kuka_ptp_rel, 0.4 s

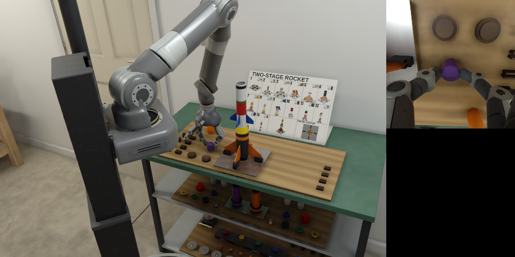R joints -14 59 29 116 -81 30 -37, 398 291 60, 0 0 -100, -65 76 0, 27, tips 0 -27 176, 30 117 163, 0 24 178, -30 117 163. Torso joints 908. Base. Camera -65 -970 912, 26 83 -50, 94 -34 -9

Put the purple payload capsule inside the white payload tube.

PTP_REL {A1 6.85, A2 -9.13, A3 8.95, A4 4.24, A5 8.78, A6 7.25, A7 -10.96}
GRIP(12.3)
SET_index({index_x 0.0, index_y -9.6, index_z 6.4})
SET_ring({ring_x 0.0, ring_y -9.1, ring_z 6.2})
